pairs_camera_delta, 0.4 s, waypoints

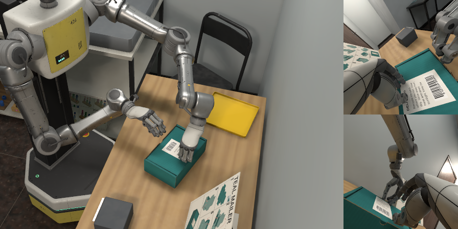R -57 73 1658, 55 82 17, 55 -19 -82, 41, tips 14 22 134, 25 80 135, 6 79 135, -12 80 131. L 58 159 1633, -3 66 75, 38 -69 62, 23, tips 16 -34 134, 26 -75 138, 6 -73 137, -11 -67 131. Base. Camera 2137, 5 -69 -72

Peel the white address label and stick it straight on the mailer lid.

R: position x=-71 y=+11 z=-56 rotation rx=+7.8 ry=-10.8 rz=-5.4 grip=+5 thumb thumb_x=+0 thumb_y=-3 thumb_z=+0 index index_x=+0 index_y=+2 index_z=+0 middle middle_x=+0 middle_y=+2 middle_z=+0 ring ring_x=+0 ring_y=+2 ring_z=+0 | L: position x=-20 y=-18 z=+5 rotation rx=+0.7 ry=-0.5 rz=-0.6 grip=-4 thumb thumb_x=+0 thumb_y=+0 thumb_z=+0 index index_x=-1 index_y=+7 index_z=-2 middle middle_x=+0 middle_y=+4 middle_z=-1 | base forward=+0 left=+0 turn_left=+0.0
